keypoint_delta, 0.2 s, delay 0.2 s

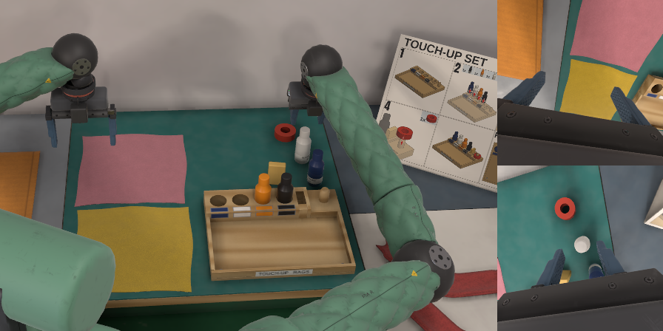R 192 1174 1546, -4 94 33, 99 1 11, 54. L -296 1110 1361, 0 100 0, 99 0 11, 110. Base. Camera 2127, 3 65 76, 100 -5 0

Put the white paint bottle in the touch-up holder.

R500510499501501502501500502 L500499499499501501499501501 B500500500
